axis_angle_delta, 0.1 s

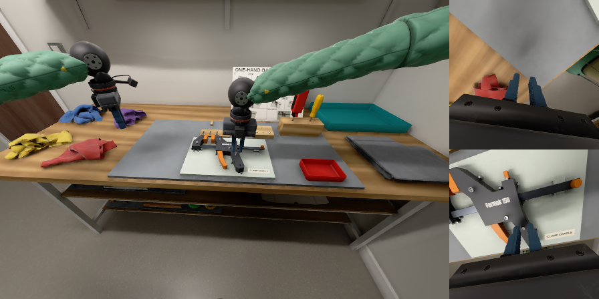R 597 -16 77, 0 3 -100, -1 -100 -3, 16. L 624 421 155, 0 0 -100, -87 -50 0, 21. Base. Head 3 38. Camera 146 9 435, 78 4 -63, 5 -100 0

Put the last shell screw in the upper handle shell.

right position: 2.6 -2.4 1.0; rotation: -0.47 0.78 0.42 0.1; gripper: 2.7
left position: 0.0 0.0 0.0; rotation: 0.98 0.13 -0.12 0.1
base: 0.0 0.0 0.0
